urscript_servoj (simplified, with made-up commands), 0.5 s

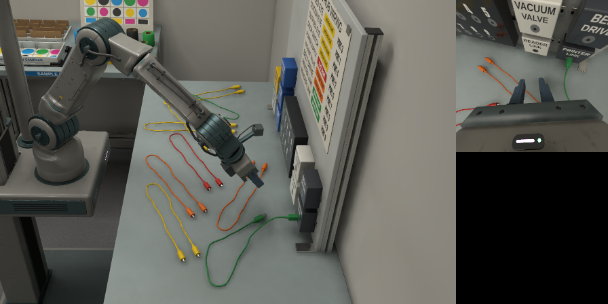R joints 28 28 -2 94 42 42 -78, 644 -211 116, 54 21 -82, 35 -94 0, 28. Torso joints 444. Base. Camera 495 -1257 968, 5 81 -59, 100 -3 4
servoj([0.4818, 0.4950, -0.0309, 1.6323, 0.7393, 0.7362, -1.3568])
rq_move(191)
set_torso([0.444])
set_base([0.000, 0.000, 0.0000])

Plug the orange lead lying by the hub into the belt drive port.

servoj([0.3905, 0.5944, 0.1343, 1.4654, 0.6183, 1.0065, -1.6151])
rq_move(184)
set_base([0.000, 0.000, 0.0002])
